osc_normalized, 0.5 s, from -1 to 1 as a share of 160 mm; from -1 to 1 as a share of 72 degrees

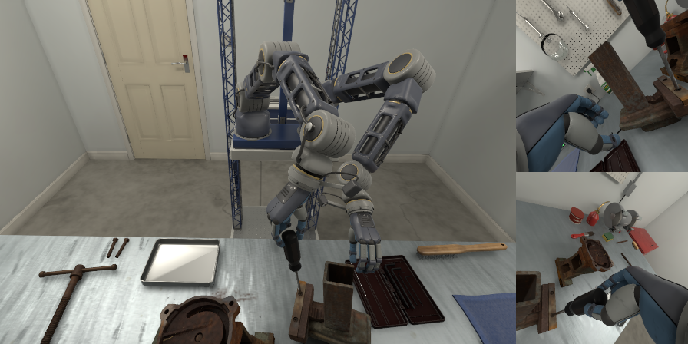R 872 -37 254, 6 18 -98, 39 -91 -14, 14, tips 14 21 104, 13 58 105, 5 38 53, -9 36 47. L 837 134 132, 42 -7 -90, -90 -9 -42, 30, tips 13 -18 105, 18 -61 105, 3 -60 105, -10 -61 102. Camera 1237 -97 667, -82 -1 -57, -2 100 0

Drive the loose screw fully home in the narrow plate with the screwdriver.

[0.003, -0.008, 0.077, 0.003, 0.026, -0.144, 1.00, -0.010, -0.005, -0.003, 0.000, 0.000, 0.000, 0.000, 0.000, 0.000, 0.000, 0.000, 0.000, 0.000, 0.004, 0.000, 0.000, 0.000, 0.000, 0.25, 0.000, 0.000, 0.000, 0.000, 0.000, 0.000, 0.000, 0.000, 0.000, 0.000, 0.000, 0.000]
